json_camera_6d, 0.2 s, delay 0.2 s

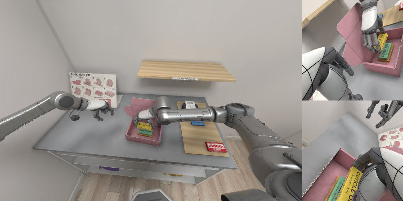R -47 171 671, 0 74 67, -98 -13 14, 95, tips 9 -7 133, 25 104 136, 7 104 136, -11 104 131. L -271 99 617, 6 70 71, -77 49 -41, 30, tips 13 -19 134, 16 -83 135, 6 -47 80, -11 -43 71. Base. Head -7 42. Camera 682, 0 -74 -68
{"right": {"position": [-0.047, 0.171, 0.671], "rotation": [-0.191, 0.661, -0.725, -0.982, -0.130, 0.141], "gripper": 0.095, "thumb": [0.009, -0.007, 0.133], "index": [0.025, 0.104, 0.136], "middle": [0.007, 0.104, 0.136], "ring": [-0.011, 0.104, 0.131]}, "left": {"position": [-0.271, 0.099, 0.617], "rotation": [0.630, 0.529, -0.569, -0.774, 0.485, -0.407], "gripper": 0.030, "thumb": [0.013, -0.019, 0.134], "index": [0.016, -0.083, 0.135], "middle": [0.006, -0.047, 0.080], "ring": [-0.011, -0.043, 0.071]}, "base": [0.000, 0.000, 0.000], "head": [-0.120, 0.739]}

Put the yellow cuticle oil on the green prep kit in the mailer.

{"right": {"position": [-0.044, 0.203, 0.699], "rotation": [-0.191, 0.661, -0.725, -0.982, -0.129, 0.141], "gripper": 0.080, "thumb": [0.004, 0.007, 0.135], "index": [0.025, 0.098, 0.137], "middle": [0.007, 0.099, 0.135], "ring": [-0.010, 0.101, 0.131]}, "left": {"position": [-0.271, 0.099, 0.617], "rotation": [0.630, 0.529, -0.568, -0.774, 0.485, -0.406], "gripper": 0.030, "thumb": [0.013, -0.019, 0.134], "index": [0.016, -0.083, 0.135], "middle": [0.006, -0.047, 0.080], "ring": [-0.011, -0.043, 0.072]}, "base": [0.000, 0.000, 0.000], "head": [-0.117, 0.740]}
